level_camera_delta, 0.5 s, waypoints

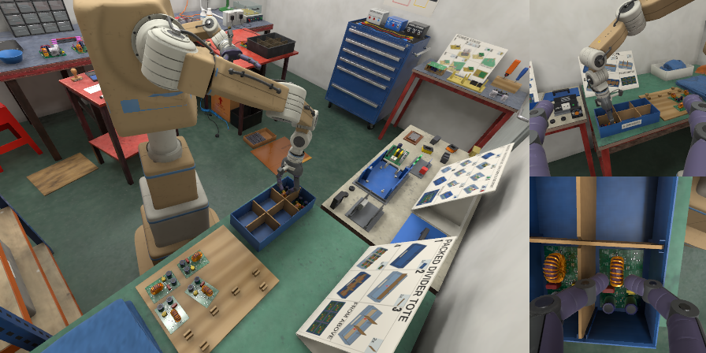R 170 755 685, -8 98 -16, -70 5 71, 15, tips 0 -17 145, 0 14 146. L -42 426 1014, 43 7 -90, -90 1 -43, 126, tips 0 75 146, 0 -74 147. Base. Camera 812, 8 71 70, 99 -12 0

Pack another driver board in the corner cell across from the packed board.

R500491500500500500508t500500500i500507502 L500500500 B500500500
